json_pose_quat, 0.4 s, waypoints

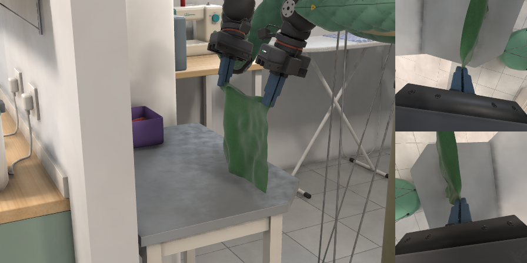R 564 57 243, 31 31 -90, 91 17 37, 2. L 527 276 242, 30 -9 -95, -94 -17 -29, 2. Base. Camera 1019 1442 560, -25 -92 -30, -96 27 -2
{"right": {"position": [0.564, 0.057, 0.243], "rotation": [0.028, 0.606, 0.764, 0.222], "gripper": 0.002}, "left": {"position": [0.527, 0.276, 0.242], "rotation": [0.064, -0.749, 0.643, -0.147], "gripper": 0.002}, "base": [0.000, 0.000, 0.000]}

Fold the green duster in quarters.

{"right": {"position": [0.591, 0.060, 0.223], "rotation": [0.026, 0.606, 0.764, 0.221], "gripper": 0.000}, "left": {"position": [0.555, 0.283, 0.227], "rotation": [0.044, -0.753, 0.644, -0.129], "gripper": 0.000}, "base": [0.000, 0.000, 0.001]}
